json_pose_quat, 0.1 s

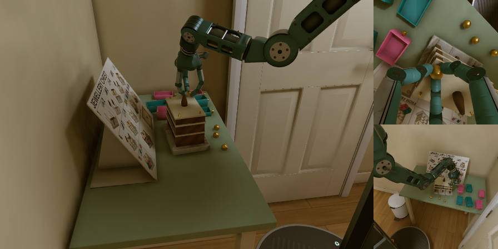R 595 -55 953, 0 1 -100, -60 80 1, 16, tips 0 -14 152, 15 9 151, -14 8 152. Base. Camera 255 797 1331, 33 -81 -49, -93 -37 -1
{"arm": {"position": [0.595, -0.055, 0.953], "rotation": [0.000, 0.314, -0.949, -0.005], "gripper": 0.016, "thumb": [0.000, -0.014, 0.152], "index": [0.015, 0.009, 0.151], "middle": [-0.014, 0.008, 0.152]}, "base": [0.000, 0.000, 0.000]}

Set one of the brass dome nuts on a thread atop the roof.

{"arm": {"position": [0.593, -0.056, 0.955], "rotation": [-0.001, 0.075, -0.997, 0.000], "gripper": 0.001, "thumb": [0.000, -0.003, 0.147], "index": [-0.001, 0.002, 0.143], "middle": [0.002, 0.000, 0.143]}}
